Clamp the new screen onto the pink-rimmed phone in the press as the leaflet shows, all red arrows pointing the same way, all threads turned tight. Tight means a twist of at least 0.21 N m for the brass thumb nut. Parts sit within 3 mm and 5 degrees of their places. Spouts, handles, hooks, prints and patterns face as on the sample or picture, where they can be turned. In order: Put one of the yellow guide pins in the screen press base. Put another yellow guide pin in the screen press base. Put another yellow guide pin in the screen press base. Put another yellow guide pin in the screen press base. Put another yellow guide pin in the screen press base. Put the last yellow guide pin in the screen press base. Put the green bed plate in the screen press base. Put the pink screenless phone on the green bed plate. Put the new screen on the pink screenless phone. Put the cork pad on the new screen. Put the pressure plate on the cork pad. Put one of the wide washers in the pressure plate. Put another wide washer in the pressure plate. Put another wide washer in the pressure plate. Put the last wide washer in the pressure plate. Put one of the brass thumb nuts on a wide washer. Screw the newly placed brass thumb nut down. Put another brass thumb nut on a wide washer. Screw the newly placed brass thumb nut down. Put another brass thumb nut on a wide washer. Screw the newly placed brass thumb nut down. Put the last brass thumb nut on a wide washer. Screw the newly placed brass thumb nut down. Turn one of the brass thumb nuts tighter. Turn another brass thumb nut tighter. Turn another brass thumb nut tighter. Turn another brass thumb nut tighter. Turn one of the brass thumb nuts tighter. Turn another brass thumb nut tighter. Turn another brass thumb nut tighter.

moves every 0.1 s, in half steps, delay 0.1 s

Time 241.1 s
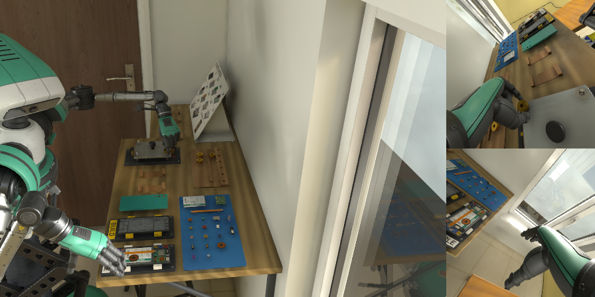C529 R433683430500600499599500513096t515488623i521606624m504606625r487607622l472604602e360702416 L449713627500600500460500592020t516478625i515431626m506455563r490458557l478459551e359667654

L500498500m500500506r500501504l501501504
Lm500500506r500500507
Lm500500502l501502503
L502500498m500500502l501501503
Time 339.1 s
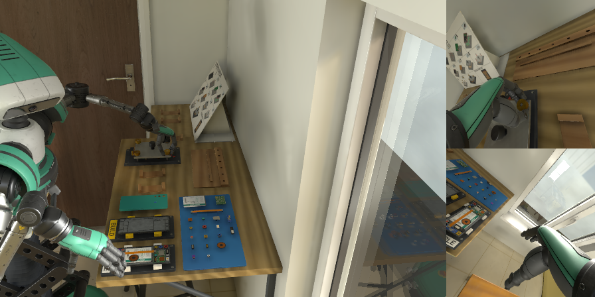C529 R433683430500600499599500513096t515488623i521606624m504606625r487607622l472604602e360701416 L449714628500600500417500444019t516470624i524436625m506437625r490460564l479460557e353664656

L500498500500548498500t500481494i498511496m500509496l501499498
L500498500500548498500i498512497r500500497l501499498
L500498500500548500500t500480494r500500497l500500498
L500498500500548500500t499479493m500509496l500500498
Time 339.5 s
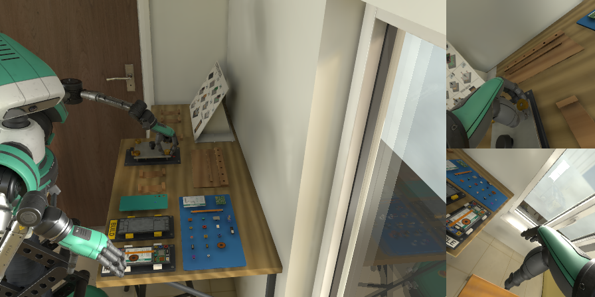C529 R433683430500600499599500513096t515488623i521606624m504606625r487607622l472604602e360701416 L449715628500600500403500475018t517470624i524436625m505437625r490460561l479460555e346661656

L500498500500548498500i498513496m500510496r500499497l500500498
L500498500500548498500t499478492l500499498
L500498500500548500500
L500498500500548500500t498476491i498514495r500499499l500499499
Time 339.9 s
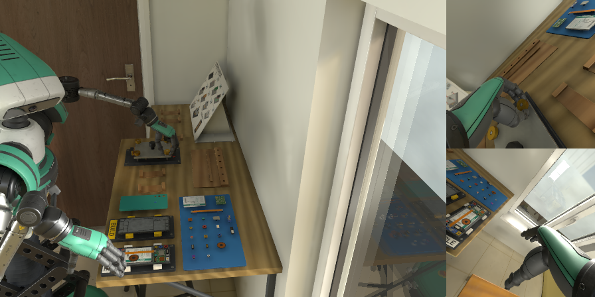C529 R433683430500600499599500513096t515488623i521606624m504606625r487607622l472604602e360701416 L449715628500600500400500509018t517470624i524436626m505438625r490459558l479459552e344659657

L500498498500548500500t497474490i498515494m501511495l500499499
L500498500500496500500t495474490r499499499
Lt493474490i498515495r499499499
L498498500t493474490i498513496r499499499
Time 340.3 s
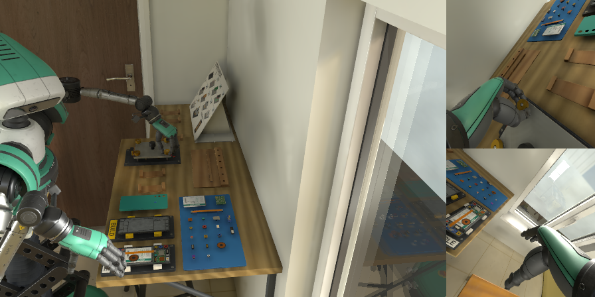C529 R434683430500600499599500513096t515488623i521606624m504606625r487607622l472604602e360701416 L449715628499600500404500530017t521470624i523437625m506438624r490458556l478458551e344659657

hold
hold
L500498502500508500500
L500496504500516500500t494474490r500499500
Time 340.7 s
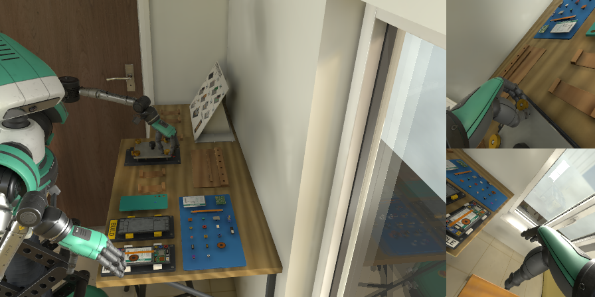C529 R433683430500600499599500513096t515488623i521606624m504606625r487607622l472604602e360701416 L449715628500600500403500524018t518470624i523437625m506437625r490458556l478458551e344659657

L500496504500520500500
L500496502500520498500
L500496502500520498500t491474490
L500496502500520500500
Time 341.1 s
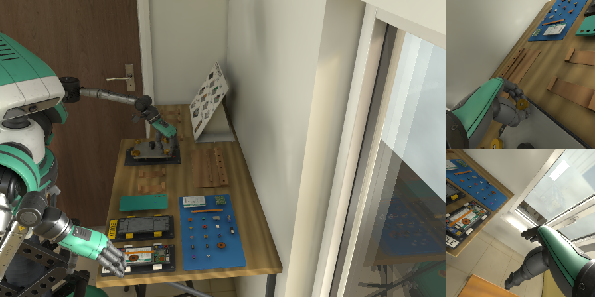C529 R434683430500600499599500513096t515488623i521606624m504606625r487607622l472604602e360701416 L449715628500600499406500535018t520470624i523436626m506438625r490457556l478458551e344659657

L500496502502516500500
L500500500500500500500t489475490i499515495
hold
Lt487475489i499514495
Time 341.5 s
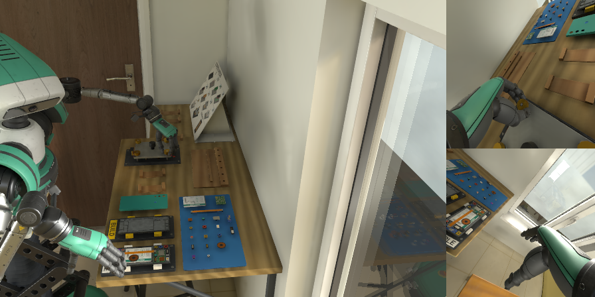C529 R434683430500600499599500513096t515488623i521606624m504606625r487607622l472604602e360701416 L449715628500600500409500542017t520469624i523436626m506438625r490457556l478458551e345660657

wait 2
Lt493477491i498511496m500510496
Lt494489497i499505499m500505499
Lt500501500i500499500m500499500
Li500499500
Lt499502500i500499500m500498500
Lt498502500i500498500m500498500
Lt499504500i500496500m500496500
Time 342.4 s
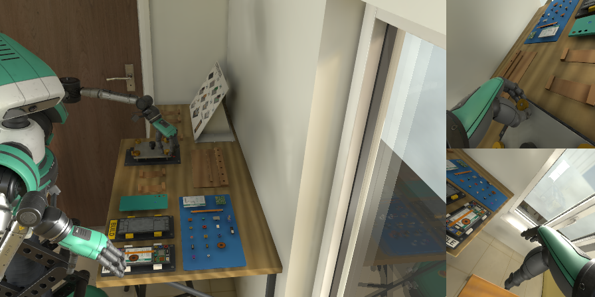C529 R433683430500600499599500513096t515488623i521606624m504606625r487607622l472604602e360701416 L449715628500600499409500541021t521472624i525435626m506436625r490457556l478458551e345660657

Lt496508500i500492500m500493500r500502503l501502502
Lt496506500i499494500r500503504l500501503
Lr500501505l501502506
Lt498501500r500501503l500501504
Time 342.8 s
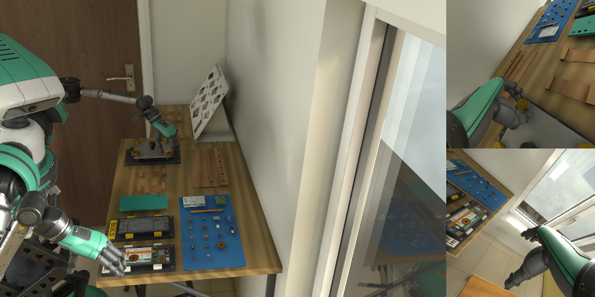C529 R433683430500600499599500513096t515488623i521606624m504606625r487607622l472604602e360701416 L449715628500600499409500541034t518478624i524428626m506429625r490459558l478459553e345660657

Lr500500502
Lt499500500r500500502l500500502
Lt499500500r500500502
L500498500r500500502
L500488500r500500502l501500502
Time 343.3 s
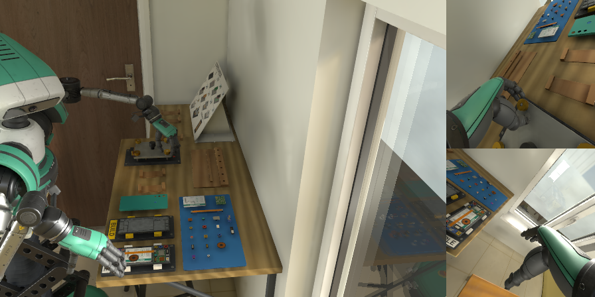C529 R433683430500600499599500513096t515488623i521606624m504606625r487607622l472604602e360701416 L449715628500600499409500541036t516479624i524427626m506428625r490459563l478460558e345660657

L498474500500498500500r500500502
L480466497500494500500r500500502
L456466494500490500500
L430476489500486500500
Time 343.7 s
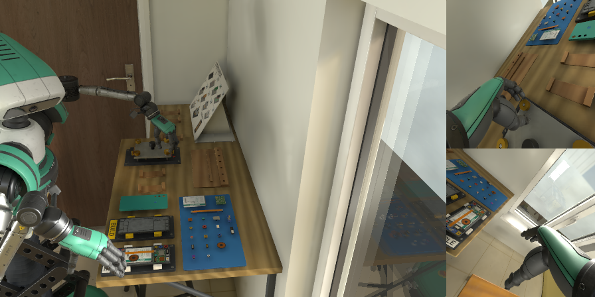C529 R434683430500600499599501513096t515488623i521606624m504606625r487607622l472604602e360701416 L446710627500600499408500538036t515479624i524427626m506428625r490459565l479460559e343658657

L412488486500484500500
L404498486500484500500
L406504488500484500500
L424516489500486502500
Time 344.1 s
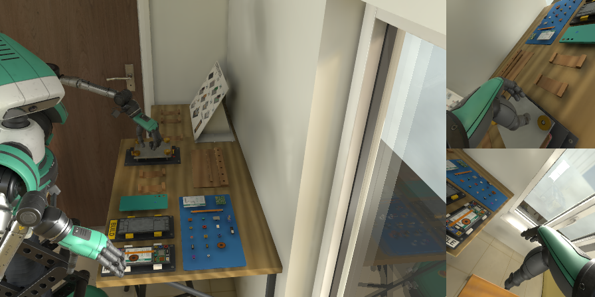C529 R433683430500600499599500513096t515488623i521606624m504606625r487607622l472604602e360701416 L428707625501600500404501527036t515479624i524427626m506428625r490459566l479460560e327645654

L444528492500490502500
L470530497
L488528500
L498518500
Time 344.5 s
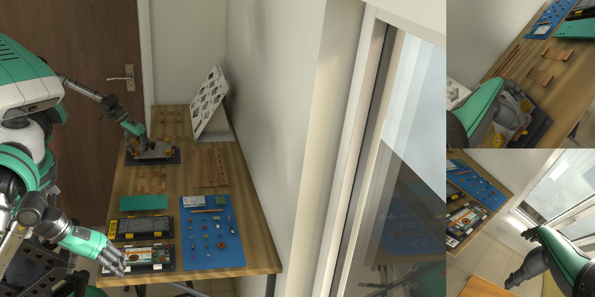C529 R433683430500600499599500513096t515488623i521606624m504606625r487607622l472604602e360701416 L418712624500600500402500521036t515479624i524427626m506428625r490459566l479460560e317637649

hold
L500500500500498500500
hold
L500500500500500500500
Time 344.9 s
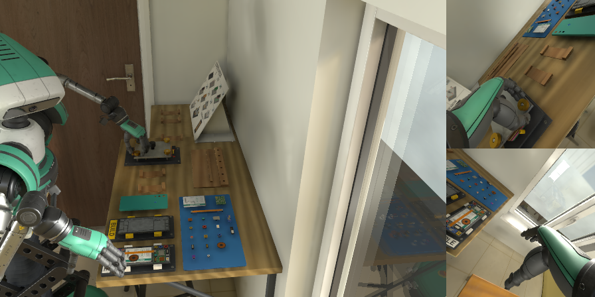C529 R433683430500600499599500513096t515488623i521606624m504606625r487607622l472604602e360701416 L418714624500600500402500521036t515479624i524427626m506428625r490459566l479460560e317637649

hold
hold
L502500498t500499500i500502500m501501500
L502500496t500495500i500506500m501505500
hold
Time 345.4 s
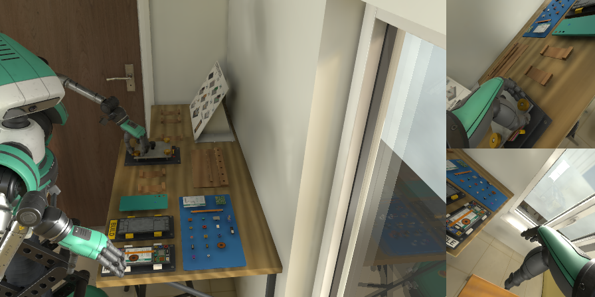C529 R433683430500600499599500513096t515488623i521606624m504606625r487607622l472604602e360701416 L418714624500600500402500521036t515479624i524428626m506428625r490459566l479460560e317637649

L500500498t500496500i500506500m500505500
Lt500496500i500506500m500505500
Lt500496500i500506500m500505500
Lt500501500i500506500m500505500
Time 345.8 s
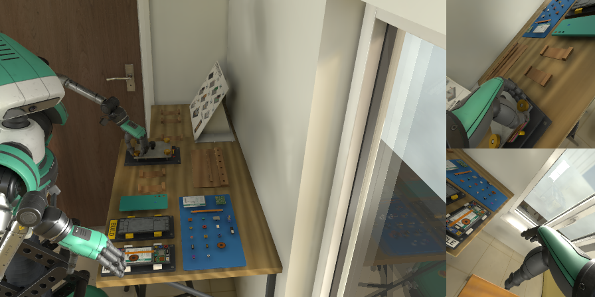C529 R433683430500600499599500513096t515488623i521606624m504606625r487607622l472604602e360701416 L418714623500600500402500521024t515474624i524435626m507434625r490459566l479460560e318637649

L500500500500502500500t500499500i500502500m500501500
L500500500500512500500t501488497i499506498m499505498r500500499l500500499
L500500502500522500500t502476493i498510496m499509496r500500497l500500497e500512504
L500498502500534500500t503471489i498514494m499512494
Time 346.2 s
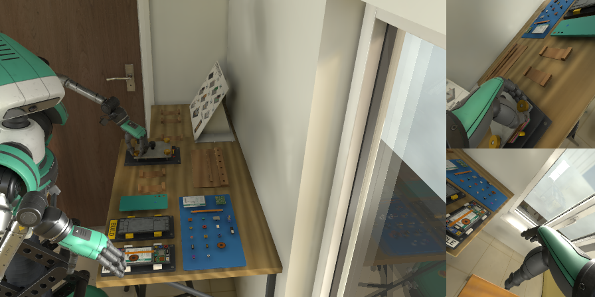C529 R434683430500600499599500513096t515488623i521606624m504606625r487607622l472604602e360701416 L419714623500600500403500524021t515474624i524438626m507437626r490459566l479460559e318637650

L500498502500544500500t502472490r500500497
L502498502500548500500t501472490i497515495m500514494r500500497l501499498
L502498502500548500500i497515495l501499498
L500498502500548500500r500500497l501499498
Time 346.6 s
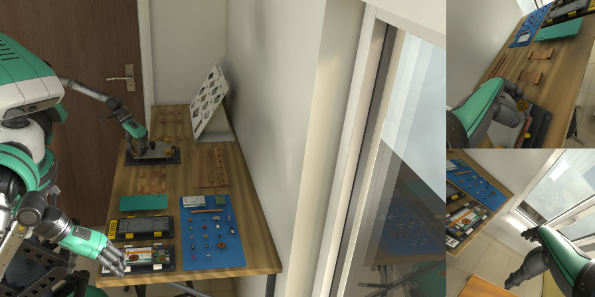C529 R433683430500600499599500513096t515488623i521606624m504606625r487607622l472604602e360701416 L418714623500600500414500551018t517471624i524439625m506438625r490460562l479460556e319642651

L500500504500548500500m499513494l500500498
L500500504502548500500r500499497l500500498
L500498504502548500500
L502500504500548500500t499473490r500499498l500499498
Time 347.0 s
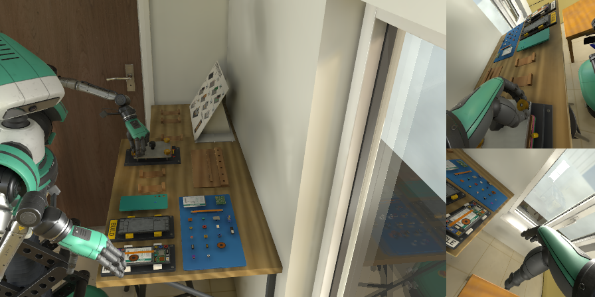C529 R433683430500600499599500513096t515488623i521606624m504606625r487607622l472604602e360701416 L418714623500600500436500577018t517471624i525439626m507437625r490459559l479459554e324646653

L502500504500548500500
L500500504502550500500
L502500504502550500500r500499499l500499499
L502500504502548500500
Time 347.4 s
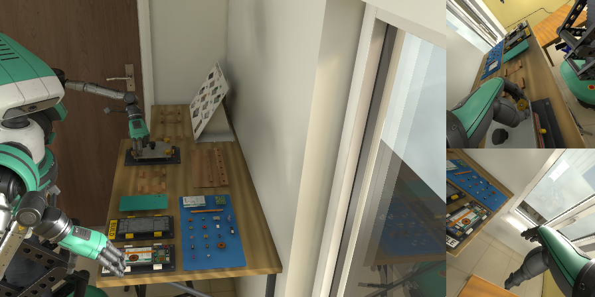C529 R433683430500600499599500513096t515488623i521606624m504606625r487607622l472604602e360701416 L418714623500600500467500594018t517471624i525438626m507437625r490459557l478459552e331651656

L502500504500546500500
L502500504500536500500
L502500504502524500500
L502500504502518500500
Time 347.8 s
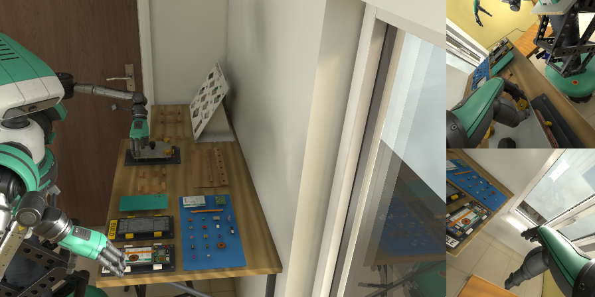C529 R433683430500600499599500513096t515488623i521606624m504606625r487607622l472604602e360701416 L418714623500600499498501600018t518471624i525438626m507437625r490458556l478458551e339656657

L502500504502516500500
L502500504502516500500t497473490i497516494r499499499
L502500504502518500500
L502500504502528500500
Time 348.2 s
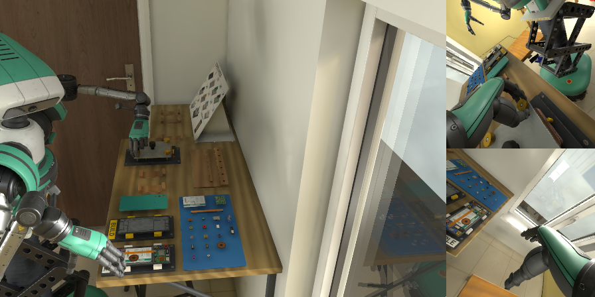C529 R433683430500600499599500513096t515488623i521606624m504606625r487607622l472604602e360701416 L418714623500600499510501599018t517471624i525438626m507437625r490458556l478458551e342657657

L502500504502540500500
L502500504502546500500
L504500504502546500500
L504500504502536500500
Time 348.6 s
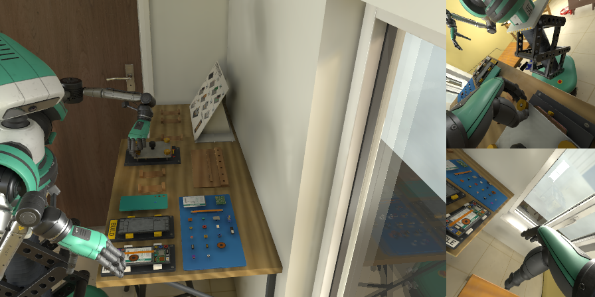C529 R433683430500600499599500513096t515488623i521606624m504606625r487607622l472604602e360701416 L418714623500600499535501594018t516470624i525439626m507437625r490457556l478458551e348661656

L502500504502524500500
L502500504502512500500
L500500500500498500500
Lt495474490
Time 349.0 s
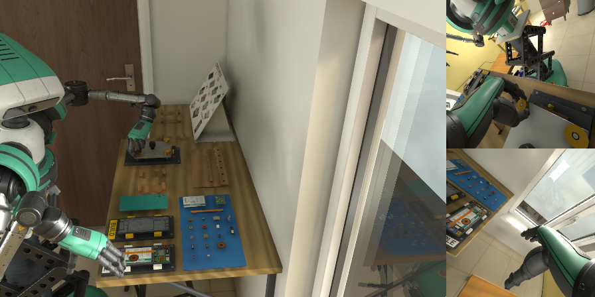C529 R433683430500600499599500513096t515488623i521606624m504606625r487607622l472604602e360701416 L418714623500600499552501585018t518470624i525438626m507437625r490457556l478458551e353663656

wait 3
Lt497479492i497513495m499511495
Lt498492498i499505499m500504499
Lt500501500i500499500m500499500
Lt500501500
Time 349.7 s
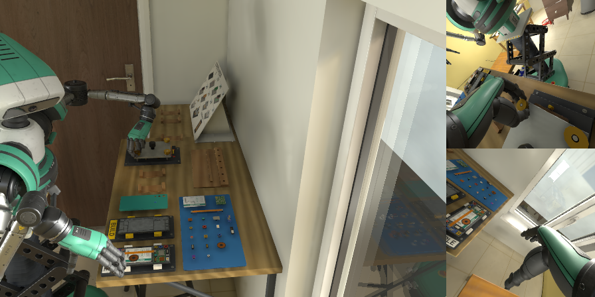C529 R433683430500600499599500513096t515488623i521606624m504606625r487607622l472604602e360701416 L418714623500600499550501587018t518471624i524438626m506437625r490457556l478458551e352662656

Lt500501500i500498500m500498500
Lt499502500i500498500m500498500
Lt499505500i500494500m500495500r500501501l500500501
Lt497509499i499491499m500492499r500502504l501502503
Lt497507500i499494499m500494500r500501504l501503506
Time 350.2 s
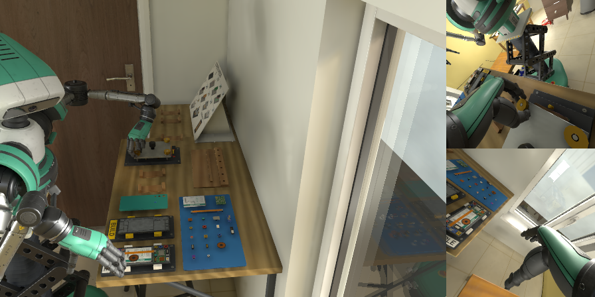C529 R433683430500600499599500513096t515488623i521606624m504606625r487607622l472604602e360701416 L418714623500600499550501587026t518474624i525433626m507433626r490457556l478458551e352663656

Lt498503500r500501507l500501503
Lt499499500l501502503
Lr500500503l501501503
L500500500500498500500r500500502
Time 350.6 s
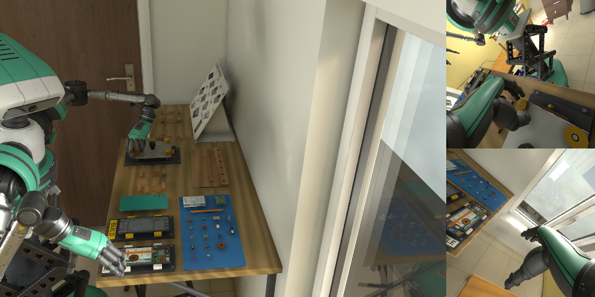C529 R433683430500600499599500513096t515488623i521606624m504606625r487607622l472604602e360701416 L418714623500600499550501587038t516480624i524427625m507427625r490459563l478460556e352663656

L500500500500480500500r500500502
L500498500500458500500l500500502
L500498502500436500500l500500501
L500498502498418500500
